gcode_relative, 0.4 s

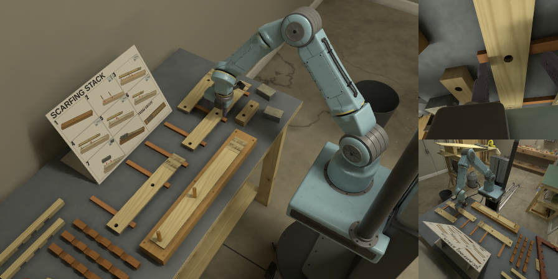R 568 2 44, 0 0 -100, 100 0 0, 67. Base. Camera 27 914 1167, 35 -53 -77, -83 -55 0

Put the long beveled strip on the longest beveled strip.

G91 G1 X-0.1 Y-0.1 Z-15.2
